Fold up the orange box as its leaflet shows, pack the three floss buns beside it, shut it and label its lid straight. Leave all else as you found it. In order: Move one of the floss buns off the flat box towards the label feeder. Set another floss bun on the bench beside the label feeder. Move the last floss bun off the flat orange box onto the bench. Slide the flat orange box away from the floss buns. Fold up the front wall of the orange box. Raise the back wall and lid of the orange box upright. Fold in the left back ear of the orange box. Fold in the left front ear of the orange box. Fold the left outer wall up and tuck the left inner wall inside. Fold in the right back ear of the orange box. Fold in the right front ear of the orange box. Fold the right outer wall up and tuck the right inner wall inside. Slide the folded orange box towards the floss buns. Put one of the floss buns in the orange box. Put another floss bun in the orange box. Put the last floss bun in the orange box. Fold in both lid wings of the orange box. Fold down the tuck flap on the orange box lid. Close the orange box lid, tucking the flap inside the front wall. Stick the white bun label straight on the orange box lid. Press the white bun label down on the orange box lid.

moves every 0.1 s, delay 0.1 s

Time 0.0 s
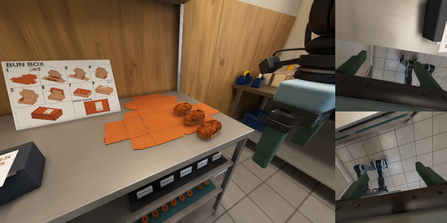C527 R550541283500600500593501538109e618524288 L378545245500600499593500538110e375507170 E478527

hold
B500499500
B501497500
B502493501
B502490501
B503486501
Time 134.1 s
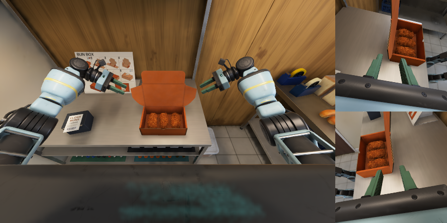C549 R545599370420560502500496600039e591578293 L440599370580560502499504400040e395572292 E500550

hold
R493506500500500500497 L508506501500500500497
R485512500500500500495 L516512501500500500495
R481516500 L520516501
R482514500500501500497 L519514502500500500497
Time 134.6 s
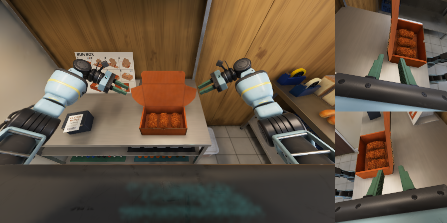C549 R540603370420560502500496600034e589581293 L445604370580560502499503400035e397574292 E500550

R482514499 L519514501
R483514498500500500486 L518514500500501500486
R490508492 L511508493
R497502487 L504502487
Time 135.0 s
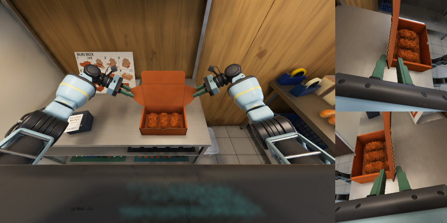C549 R534608370420560502500497600017e586585291 L452609370580560501498503400018e400577292 E500550

R500499489 L499499489
hold
hold
R500500501500500500482 L500500501500500500482
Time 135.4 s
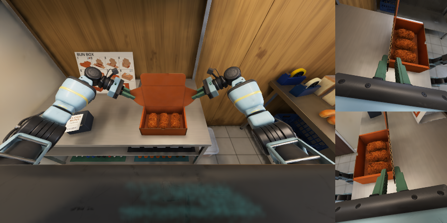C549 R534608366420560502500496600017e588587290 L452608367580560501498503400018e397579290 E500550

R500500500
hold
hold
L500500500
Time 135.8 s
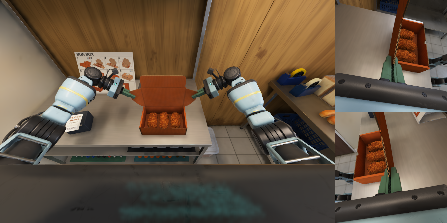C549 R534608366420561502500497600002e588587289 L452609367580560501498503400002e397579290 E500550

hold
hold
R500500496500511501500 L500500497500489499500e481507484
R499500493500522501500 L500500493500478499500
R498500488500528501500 L501501489500472499500
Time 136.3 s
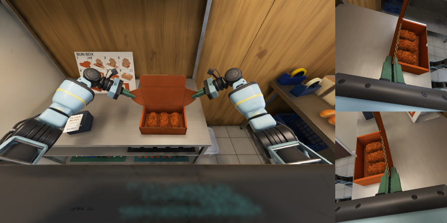C549 R533609365421560515516497599002e592593283 L453609365579560513514503401002e390582283 E500550

R497500488500530501500 L502501489500470499500
R496500490500531501500 L503501490500469500500
R495500491500530501500 L504501491500471500500e484510473
R494499492500529501500 L505501491499472500500e495515480
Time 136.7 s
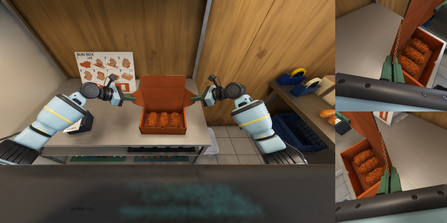C549 R532609360435559547557497582002e598604268 L454609361567559546555503417002e379587269 E500550

R493499493501528501500 L506501492499472500500
R493499494501528501500 L507502493499472500500
R492499495501529501500 L509502495499471500500
R492499496501530501500 L509502496499470500500
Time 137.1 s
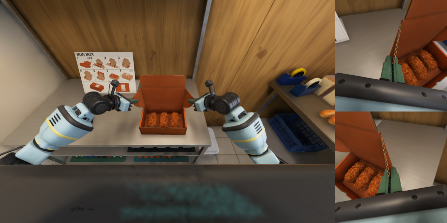C549 R528609357464559572589498546002e589612262 L458608357539558572588501452002e383596264 E500550

R491500497501532502500 L510502496499468500500
R490500498501532502500 L510503497499468500500
R490499500501532501500 L510503499499468500500
R491499500502532501500 L510503499500468500500
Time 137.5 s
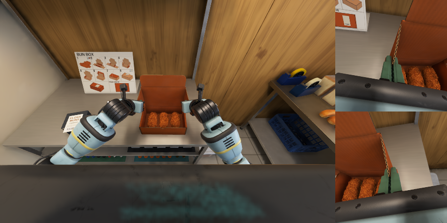C549 R523609356495558581600500506002e566619260 L462608356507557582600500491002e403608267 E500550

R494504495511524502500e473507486 L507507494509476499500
R499509487522512501500e504514466 L502513487521488500500
R502514482529504500500e522517454 L498518482528496501500
R503515481530501499500e525513456 L496519482528499501500
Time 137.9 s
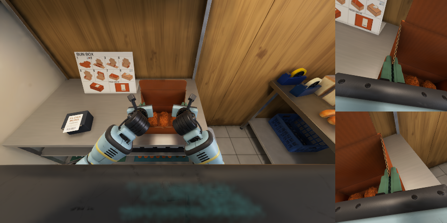C549 R521613352513535593599504485002e562623248 L465612351491534594599494512002e410616258 E500550

R503516485529499499500e522508463 L496520485528500502500
R503516487527499498500e517504472 L496520488525500503500
R502512491518499499500e510502485 L497515492516500502500
L497509496506499502500
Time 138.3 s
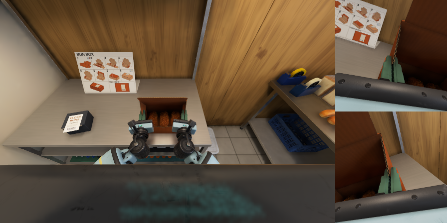C549 R521619346511499599599508489002e570626237 L464618346493498600599492507002e406619245 E500550

hold
hold
R501500501501500500510
R502500502501501500517
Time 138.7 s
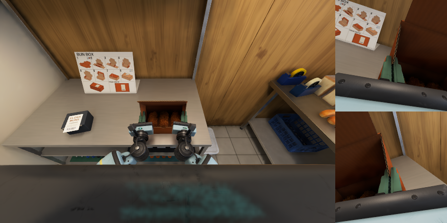C549 R521619346511499599599508489002e570626236 L464619345493498600599492507002e406619245 E500550

hold
R500500499
R498500485
R497500471
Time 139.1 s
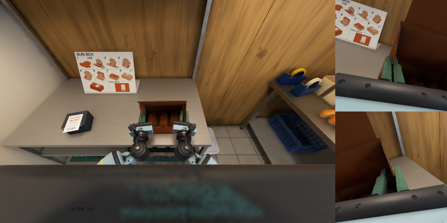C549 R521619344512498599599508488019e570626235 L464619345492499600599492508002e406619245 E500550

R501500465498499499500
R509499470496498498500
R529496487492496497500e534494487
R546492504488494496505e552487503
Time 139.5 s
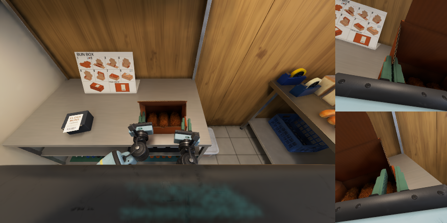C549 R527619333509505600600505491019e578625225 L464619346492499600599493508002e406619245 E500550

R547488514485492493500e556481518
R538487516483492490508e552477529
R524484517480491487500e542474543
R513483519478490483508e530472554
